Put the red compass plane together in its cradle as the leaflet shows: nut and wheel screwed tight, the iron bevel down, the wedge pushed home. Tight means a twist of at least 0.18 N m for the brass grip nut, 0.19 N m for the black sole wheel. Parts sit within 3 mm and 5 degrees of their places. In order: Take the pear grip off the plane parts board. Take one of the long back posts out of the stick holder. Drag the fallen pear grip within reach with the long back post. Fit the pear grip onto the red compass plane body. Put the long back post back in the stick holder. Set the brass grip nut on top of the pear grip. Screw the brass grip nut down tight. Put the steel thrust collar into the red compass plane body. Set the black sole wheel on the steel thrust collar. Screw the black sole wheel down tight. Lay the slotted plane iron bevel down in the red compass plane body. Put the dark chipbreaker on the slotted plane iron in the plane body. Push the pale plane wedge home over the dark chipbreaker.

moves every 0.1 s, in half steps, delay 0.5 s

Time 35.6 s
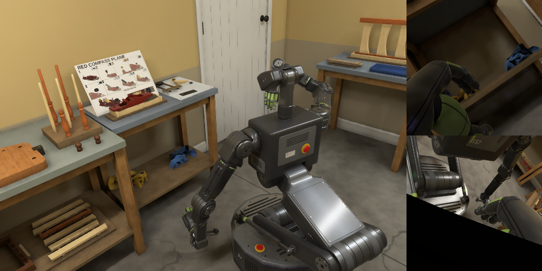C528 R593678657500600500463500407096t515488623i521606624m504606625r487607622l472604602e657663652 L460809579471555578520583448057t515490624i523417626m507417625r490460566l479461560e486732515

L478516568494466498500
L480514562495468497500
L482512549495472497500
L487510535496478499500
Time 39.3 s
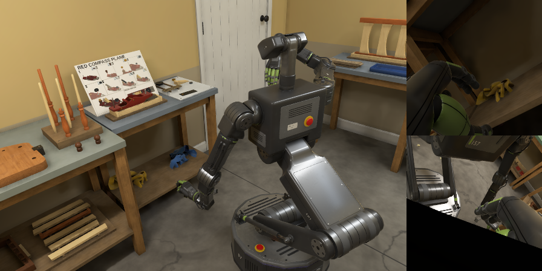C528 R593641658500600500463500407096t515488623i521606624m504606625r487607622l472604602e656627653 L451779603444562555544579457057t515490624i523417626m507417625r490460566l479461560e495703531

R501460498e500462500 L498460499e500460500
R501460498e500462500 L500460500e500460500
R500464500e500462500 L500462500e504462505
R500460500e500460500 L500460500e502460501
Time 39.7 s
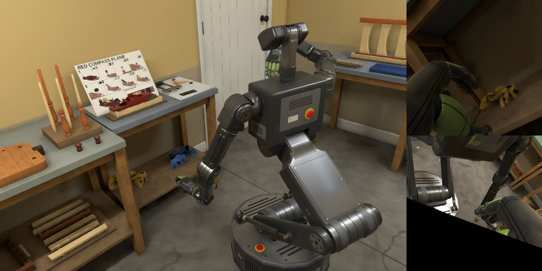C528 R593634658500600500463500407096t515488623i521606624m504606625r487607622l472604602e656620653 L451772603444562555544579457057t515490624i523417626m507417625r490460566l479461560e494696531

R498458499e500460500 L500458500e500460500
R500458497e500460500 L501460498e502460501
R501456498e500460500 L500458497e500458500
R501460498e500460500 L500458500e502460501
